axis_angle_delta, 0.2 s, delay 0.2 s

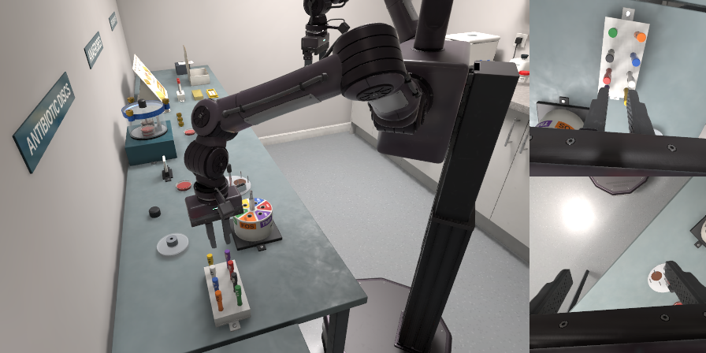R 374 -37 394, 0 0 -100, 0 100 0, 110. L 365 563 182, 0 -1 -100, 66 75 -1, 21. Base. Camera -9 1006 695, 42 -74 -53, -88 -47 -4

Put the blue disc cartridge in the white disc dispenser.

right position: 0.0 -0.1 0.0; rotation: 0.85 0.52 0.05 0.1
left position: 0.0 1.7 -0.7; rotation: 0.10 -0.06 -0.99 3.5
